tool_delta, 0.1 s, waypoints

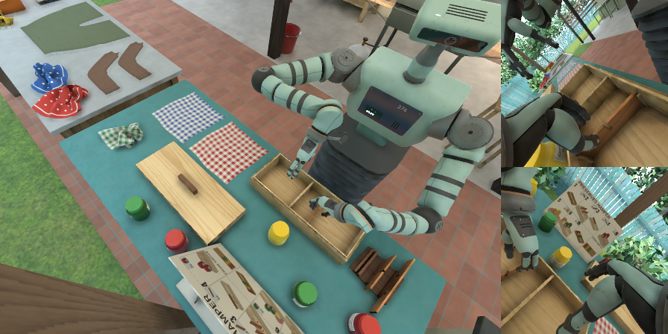R 219 666 450, 0 100 0, -68 0 -73, 81, tips 13 -10 103, 18 89 104, 3 90 105. L 305 784 343, -4 100 7, 70 7 -71, 26, tips 13 -20 104, 18 -59 105, 4 -59 105. Base. Camera 1646, 6 83 55, 100 -7 0

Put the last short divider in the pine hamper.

R501500500500500500500 L500517477500501500501i500500500m500500500 B500500500
